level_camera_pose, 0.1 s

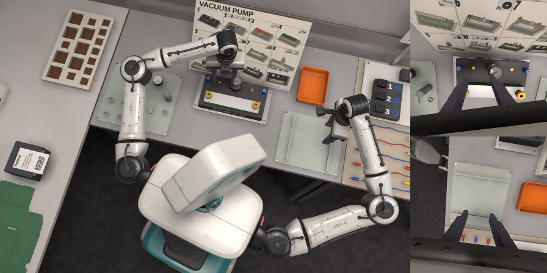R 430 1285 409, 0 100 0, 24 0 97, 56. L 64 1291 627, 0 100 1, 100 0 -5, 56. Base. Camera 2267, 0 96 29, 100 1 0
R608821352500600500524500597056 L516823407500600501600500495056 B500500500

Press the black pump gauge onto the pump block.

L503823409500600500600500505056
